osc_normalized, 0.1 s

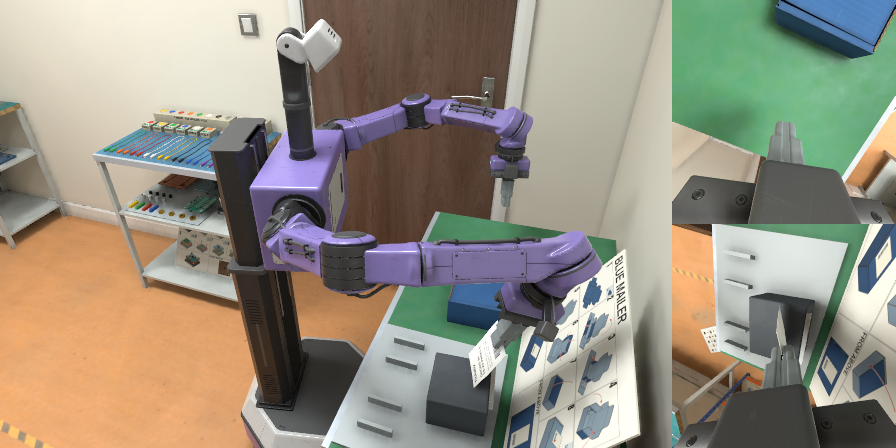R 495 -425 966, -37 5 -93, 92 14 -36, 0. L 571 128 926, 0 -18 -98, -100 0 0, 0. Base. Camera 353 -1079 1641, -18 82 -55, 98 17 -7

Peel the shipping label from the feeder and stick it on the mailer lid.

[0.000, 0.071, 0.002, 0.042, -0.082, 0.166, 1.00, 0.000, 0.000, 0.000, 0.000, 0.000, 0.000, 1.00, 0.000, 0.000, 0.000]
